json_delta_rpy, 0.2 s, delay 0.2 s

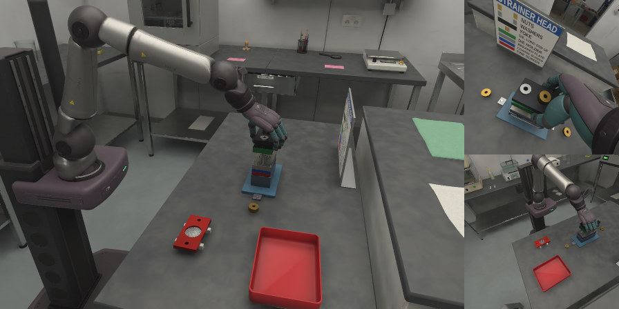R 635 52 141, 2 24 -97, 100 -10 0, 50, tips 16 15 125, 20 80 125, 4 80 125, -13 79 122, -28 79 109. Base. Camera 647 -813 573, -11 87 -49, 99 13 1

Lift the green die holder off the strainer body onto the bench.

{"arm": {"position": {"x": -7.8, "y": 11.5, "z": 13.8}, "grip": 0.36}}
